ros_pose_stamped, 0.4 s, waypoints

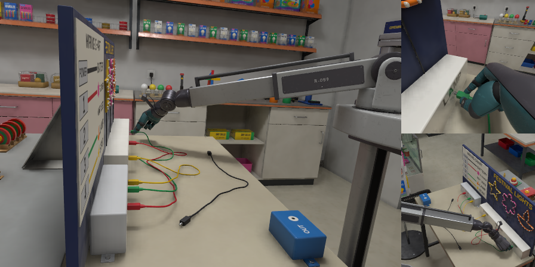R 789 -550 51, 57 -6 -82, -10 -100 0, 0, tips 16 38 121, 16 60 122, 7 33 70, -8 29 64, -17 31 57. Base. Camera 934 773 363, -31 -92 -23, -95 30 7
pose: {position: {x: 0.7889, y: -0.5501, z: 0.0514}, orientation: {x: 0.952, y: -0.045, z: 0.302, w: 0.016}}
gripper: {position: 0.0000}
thumb: {thumb_x: 0.0164, thumb_y: 0.0378, thumb_z: 0.1209}
index: {index_x: 0.0161, index_y: 0.0598, index_z: 0.1218}
middle: {middle_x: 0.0071, middle_y: 0.0328, middle_z: 0.0704}
ring: {ring_x: -0.0079, ring_y: 0.0291, ring_z: 0.0643}
little: {little_x: -0.0174, little_y: 0.0310, little_z: 0.0571}
base: {forward: 0.0000, left: 0.0000, turn_left: 0.000}

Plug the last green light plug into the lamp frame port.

pose: {position: {x: 0.7997, y: -0.5475, z: 0.0509}, orientation: {x: 0.950, y: -0.078, z: 0.302, w: 0.026}}
thumb: {thumb_x: 0.0227, thumb_y: 0.0735, thumb_z: 0.0989}
index: {index_x: 0.0241, index_y: 0.0228, index_z: 0.1028}
middle: {middle_x: 0.0071, middle_y: 0.0327, middle_z: 0.0700}
ring: {ring_x: -0.0082, ring_y: 0.0291, ring_z: 0.0638}
little: {little_x: -0.0171, little_y: 0.0314, little_z: 0.0581}
base: {forward: 0.0001, left: 0.0000, turn_left: 0.000}
